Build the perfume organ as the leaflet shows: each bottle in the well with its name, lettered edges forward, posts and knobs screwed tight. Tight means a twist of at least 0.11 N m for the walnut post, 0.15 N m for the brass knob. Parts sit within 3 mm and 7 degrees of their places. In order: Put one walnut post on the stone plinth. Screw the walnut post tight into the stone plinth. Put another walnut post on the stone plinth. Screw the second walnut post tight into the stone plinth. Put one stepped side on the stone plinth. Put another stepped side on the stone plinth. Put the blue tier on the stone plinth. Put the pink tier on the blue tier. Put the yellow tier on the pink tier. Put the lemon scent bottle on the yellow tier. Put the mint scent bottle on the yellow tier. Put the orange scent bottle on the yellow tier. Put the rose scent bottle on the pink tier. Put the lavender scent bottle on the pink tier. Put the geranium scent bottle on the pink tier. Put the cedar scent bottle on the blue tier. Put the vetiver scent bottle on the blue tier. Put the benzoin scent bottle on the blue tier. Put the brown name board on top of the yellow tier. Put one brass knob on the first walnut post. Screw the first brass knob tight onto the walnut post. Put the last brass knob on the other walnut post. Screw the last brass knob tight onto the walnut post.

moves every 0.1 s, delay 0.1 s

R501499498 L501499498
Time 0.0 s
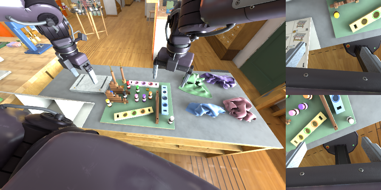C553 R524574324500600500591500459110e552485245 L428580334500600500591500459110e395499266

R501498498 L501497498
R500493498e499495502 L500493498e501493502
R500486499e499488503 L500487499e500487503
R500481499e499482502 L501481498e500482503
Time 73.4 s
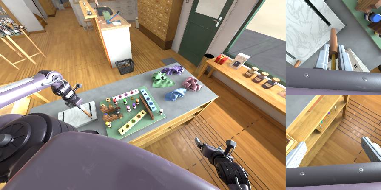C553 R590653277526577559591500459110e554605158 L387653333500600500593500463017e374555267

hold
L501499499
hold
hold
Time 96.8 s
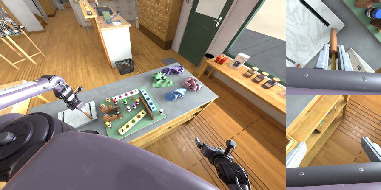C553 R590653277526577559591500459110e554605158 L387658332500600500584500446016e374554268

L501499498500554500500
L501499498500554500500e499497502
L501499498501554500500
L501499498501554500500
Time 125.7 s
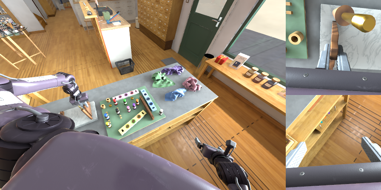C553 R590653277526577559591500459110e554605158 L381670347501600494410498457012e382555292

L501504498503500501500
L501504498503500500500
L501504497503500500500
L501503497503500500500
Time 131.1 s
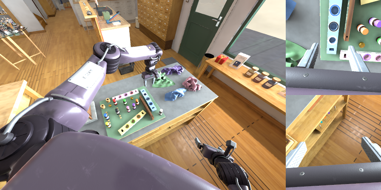C553 R589653277526577559591500459110e553604157 L509642384500600500409500458058e462551330

hold
L498499498
hold
R499501499 L499500499
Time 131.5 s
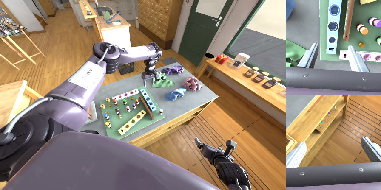C553 R589653277526577559591500459110e553604157 L508643384500600500409500458058e461551330

R499506499e500508502 L499505499e504507499
R499512499e500516502 L499513498e503514499
R499518499e501522502 L499519498e503520499
R500523500e501523502 L499522499e503524499
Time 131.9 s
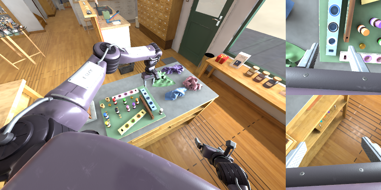C553 R589653277526577559591500459110e553603157 L508643384500600500409500458058e462550330

R500525499e501522502 L499524499e504525499
R499523499e501522502 L499523499e504523499
R499520499e501522502 L499520498e503522499
R499519499e501522502 L500518498e503521499
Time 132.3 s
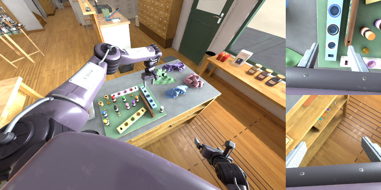C553 R589655277526577559591500459110e553603157 L508645384500600500409499458058e462551330

R499518499e501522502 L499518499e503521499
R499518499e501522502 L499518499e503521499
R500519499e501522502 L499519499e503521499
R500520499e501522502 L499519498e503521499
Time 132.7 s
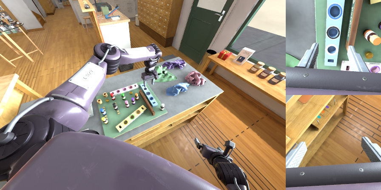C553 R589654277526577559591500459110e553603157 L508644384500600500409500458058e462551330

R499519499e501522502 L500519498e503521499
R499519499e501522502 L499519499e503521499
R499516499e501522502 L499516499e502520499
R499511500e501520502 L499510499e502516500
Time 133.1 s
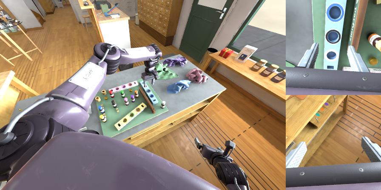C553 R589654277526577559591500459110e553603157 L508644384500600500409500458058e462550330

hold
hold
hold
hold
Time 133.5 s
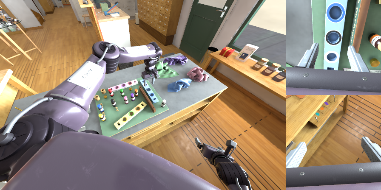C553 R589653277526577559591500459110e553604157 L508642384500600500409500458058e461551330

hold
L499509499500499500500
L499518499
L499523499
L500525499501500499500
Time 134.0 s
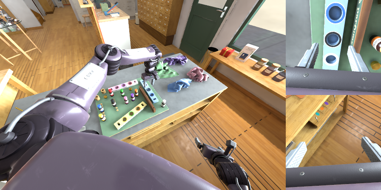C553 R589653277526577559591500459110e553604157 L508647384499600500410499457058e463553330

L500525499
L499523499
L499518498
L499512498
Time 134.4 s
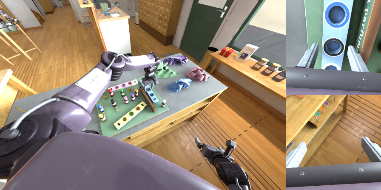C553 R589653277526577559591500459110e553604157 L508658384500600500410500457058e465560329

L499506499
L499501499
hold
L499499498500500500460
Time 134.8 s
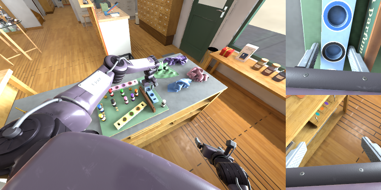C553 R589653277526577559591500459110e553604157 L508661384500600500410500457058e467562328

L499499499500500500460
L499499499500500500460
hold
L499499498500500500460
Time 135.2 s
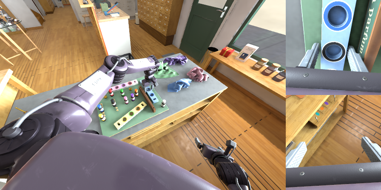C553 R589653277526577559591500459110e553604157 L508661384500600500410500457048e467562328

L499499498500500500490
L499499498500500500490
L499499498500500500490
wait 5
L498487499
L496475499500499500500
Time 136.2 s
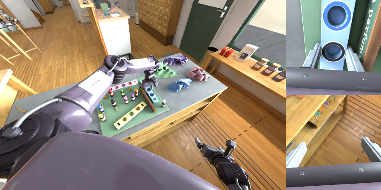C553 R589653277526577559591500459110e553604157 L508661384500600500410500457046e467562328

L489465500500497500500
L480461499500494500500
L467464500500491500500
L457471501499488500500
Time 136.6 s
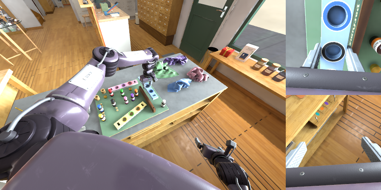C553 R589653277526577559591500459110e553604157 L504648384500600501412500453046e457554331

L451479501499486500500e458485500
L448486500500485500500e458485496
Re501501502 L447492499500484500500e459490494
L447494498500484500500e461496492
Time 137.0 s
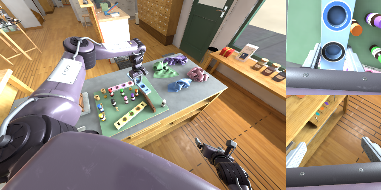C553 R589652277526577559591500459110e553604157 L483637385500600501423500436046e437546331

L446497497500484500500e463499490
L446500496499484500500
L447500495500485500500
L447500495500485500500
